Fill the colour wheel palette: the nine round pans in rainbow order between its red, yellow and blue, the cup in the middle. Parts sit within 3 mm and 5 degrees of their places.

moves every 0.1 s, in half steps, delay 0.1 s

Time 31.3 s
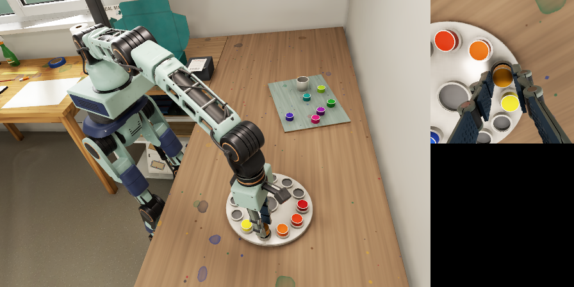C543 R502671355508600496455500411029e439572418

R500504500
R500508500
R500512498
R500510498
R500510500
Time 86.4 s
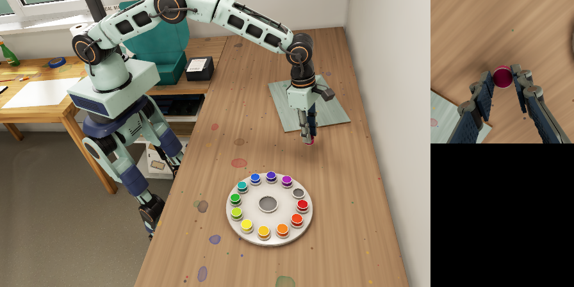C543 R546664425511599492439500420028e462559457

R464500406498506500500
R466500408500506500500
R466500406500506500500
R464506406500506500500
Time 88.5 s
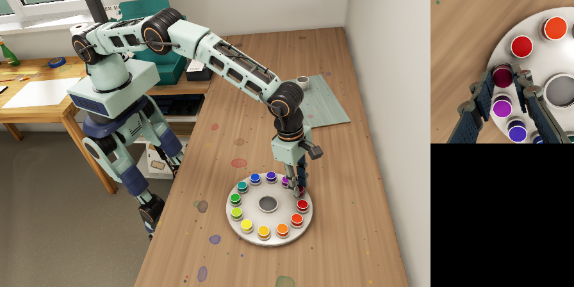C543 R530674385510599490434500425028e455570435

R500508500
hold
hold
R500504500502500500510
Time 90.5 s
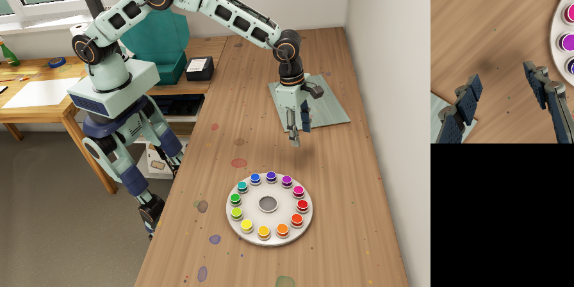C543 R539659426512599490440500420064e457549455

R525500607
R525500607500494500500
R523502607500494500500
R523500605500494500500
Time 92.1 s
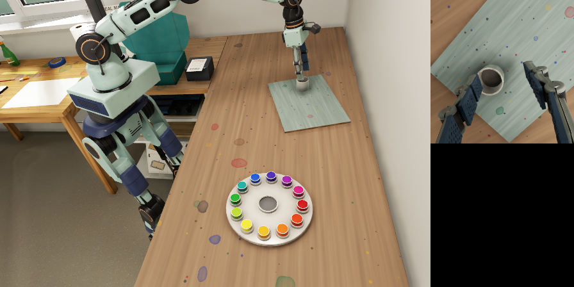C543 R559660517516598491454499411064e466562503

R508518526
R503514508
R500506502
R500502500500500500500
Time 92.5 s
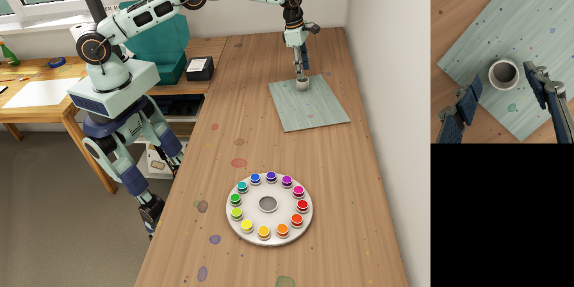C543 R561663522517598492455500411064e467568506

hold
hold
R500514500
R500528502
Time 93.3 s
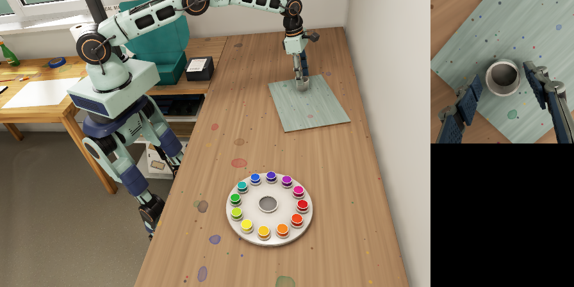C543 R560671522517598491455500411064e468573507

R500506500
R500504500
hold
hold
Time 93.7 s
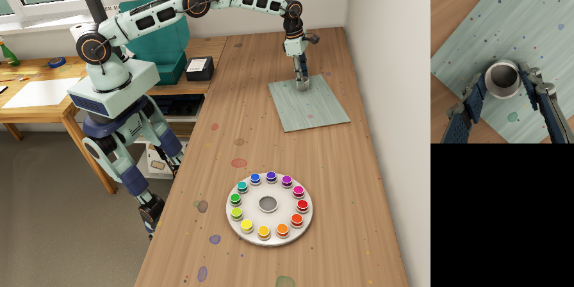C543 R561673522517598491455500411049e468575507

R500486500
R498468496
R493454478500500500490
R483450457
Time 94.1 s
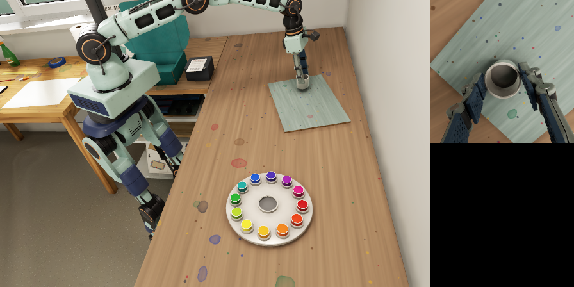C543 R560668521517598491455500411049e468572506

R474460432
R466474410
R463488400
R461494398
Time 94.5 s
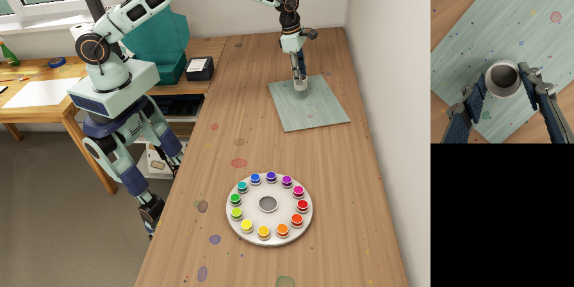C543 R554661505517598492455500411049e465556499

R461498398
R461500398
R463500398
R463500398
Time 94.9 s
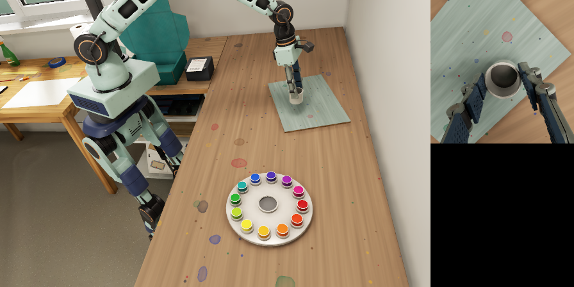C543 R546661483517598492455500411049e460545487

R461500400
R461500396
R461498396
R461500396
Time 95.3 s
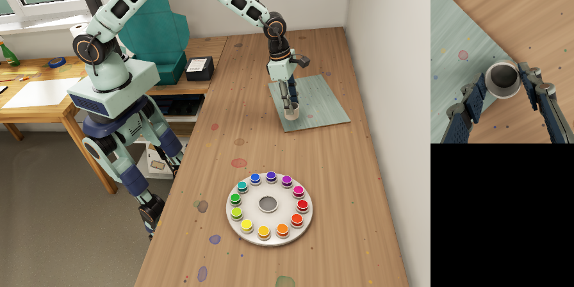C543 R538661460517598492455500411049e456539475

R463500398e476490437
R461500398
R461500396
R461498398
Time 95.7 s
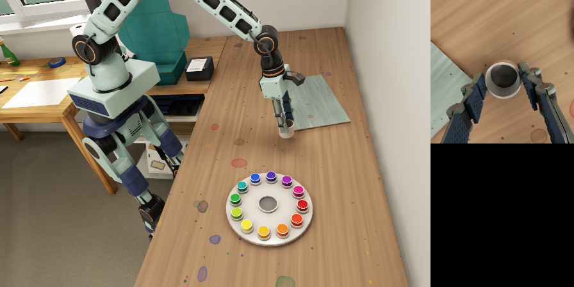C543 R530661438517598492455500411049e451537461

R463498400498500500500
R461500398
R461500398
R463500398
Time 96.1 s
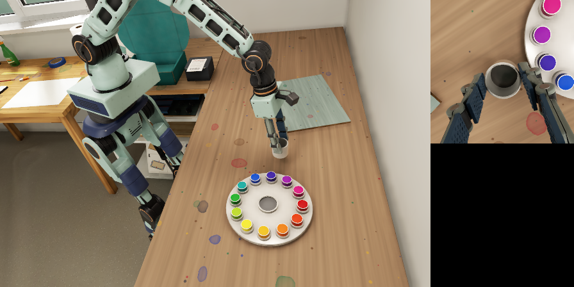C543 R521661416517598491455500411049e446537449

R461500396
R461500396
R463502400
R464508404
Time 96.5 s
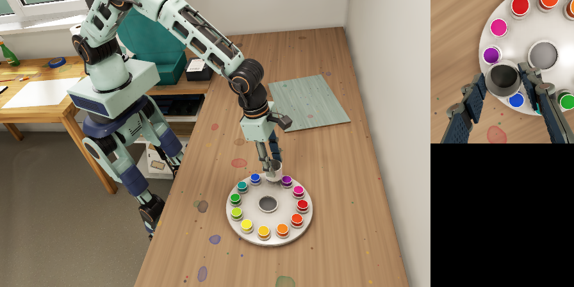C543 R513661393517598492455500411049e440540437

R471518422
R478524443
R490524471
R497520490
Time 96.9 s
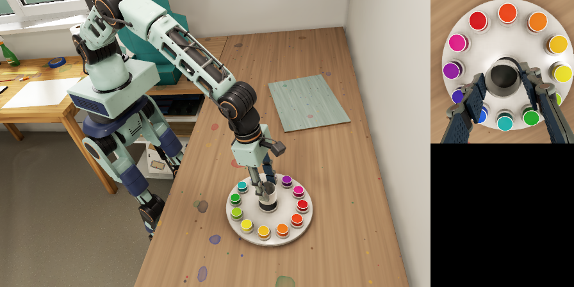C543 R507665378517598492455500411049e436547427

R500514500
hold
hold
hold
hold
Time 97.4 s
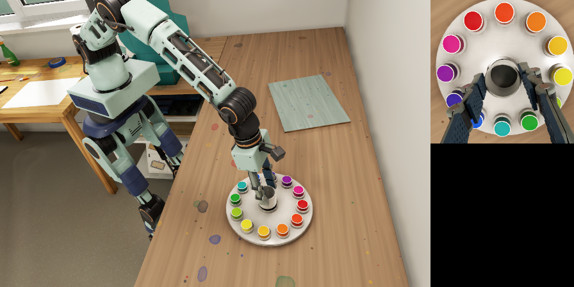C543 R507667378517598491455500411049e437548426

R500502502
R500508502
R500510502
R502510500
R500510500
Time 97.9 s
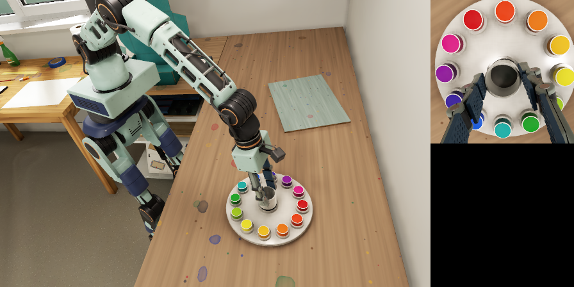C543 R508669378517598491455500411049e437549426

R500510500
R500510500
R500508500
hold
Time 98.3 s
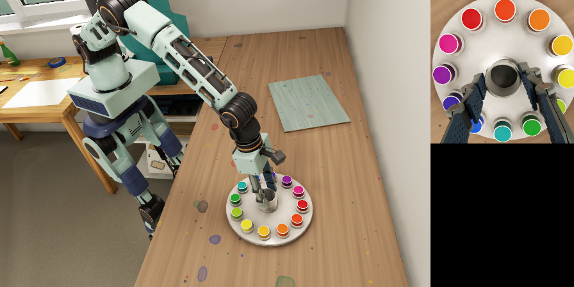C543 R508671378517598491455500411049e438550426

R500502500
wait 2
R500502500500500500510
R500502500500500500507
hold
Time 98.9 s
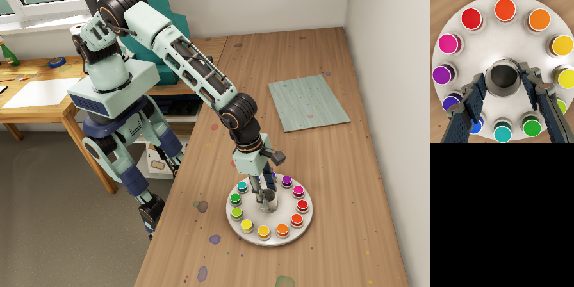C543 R508671378517598491455500411050e438551426

hold
R500492500
R500480500
R498460502500500500540
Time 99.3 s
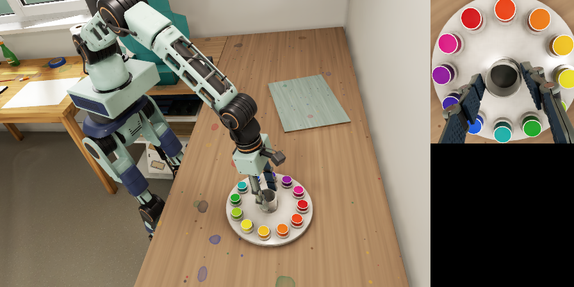C543 R508671378517598491455500411056e438551426

R498442502500500500540
R492426507500500500540
R481416517500500500540
R464420530500500500540
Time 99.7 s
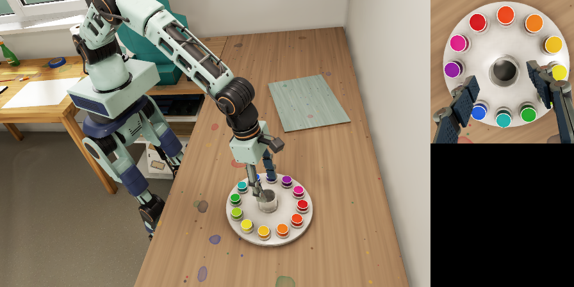C543 R507659379517598491455500411079e434543429

R449436543502500502538
R443458548
R447480546
R460494535
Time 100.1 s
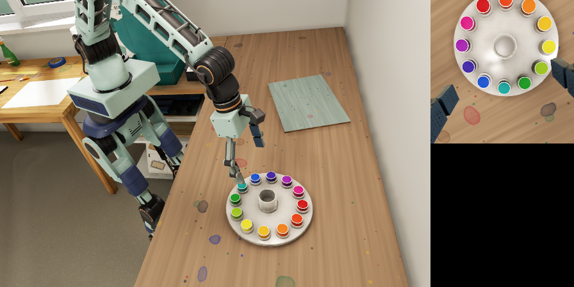C543 R497645387517598491455500411131e425527436

R473500522
R485500513
hold
R500500500500500500500
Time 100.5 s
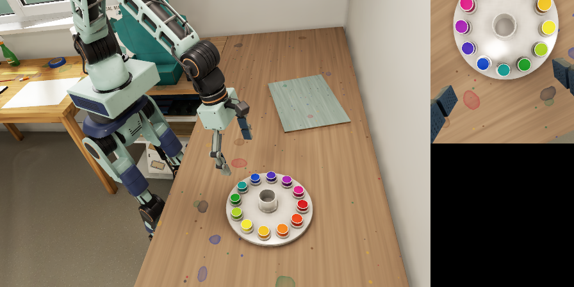C543 R490644393517598491455500411130e421522440

hold
hold
hold
hold
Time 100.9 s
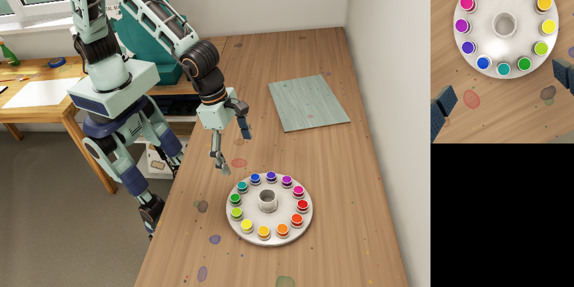C543 R490644393517598491455500411130e421522440

hold
hold
hold
hold
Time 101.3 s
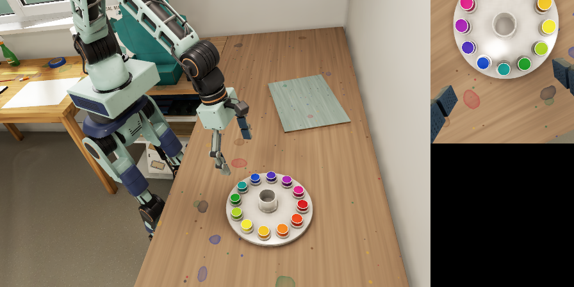C543 R490644393517598491455500411130e421522440

done
